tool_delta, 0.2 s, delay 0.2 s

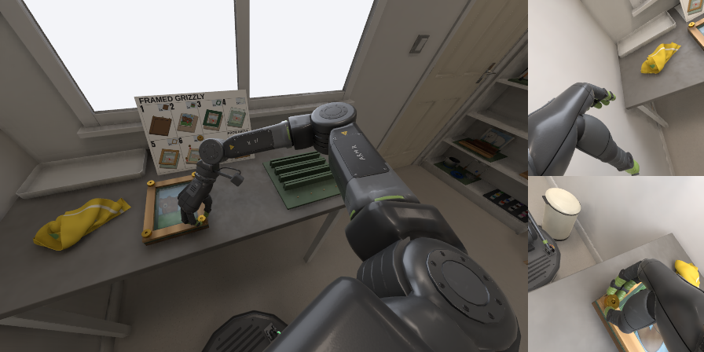R -167 494 298, 1 100 1, -64 1 -77, 16, tips 15 31 124, 24 61 125, 6 62 125, -10 42 56, -22 42 51. L -481 193 -114, 0 100 0, 59 0 -81, 96, tips 15 12 123, 21 -106 124, 4 -106 125, -13 -107 122, -28 -104 102. Base. Head -36 41. Camera 542, 4 71 71, 100 -6 0

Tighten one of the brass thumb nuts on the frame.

R500501499499499540486t502512496i499494498m501495498r500500500l500500500 L500500500500500500500 B500500500
